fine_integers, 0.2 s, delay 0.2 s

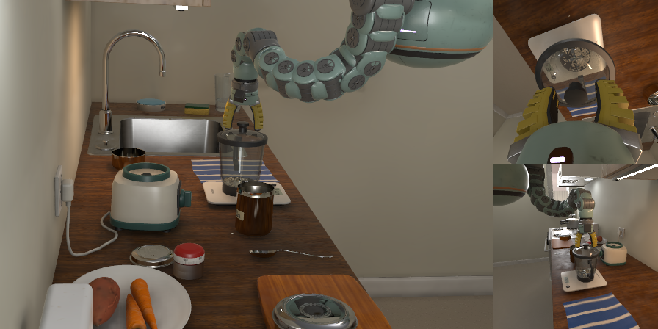R 195 -381 1113, -8 -6 -99, 60 -80 -1, 54. Camera 1712 709 1563, -78 -55 -29, -59 81 6
19516,-38095,111257,29521,9817,-1526,5364

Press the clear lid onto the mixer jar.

17352,-35989,115314,29516,9832,-1533,5178
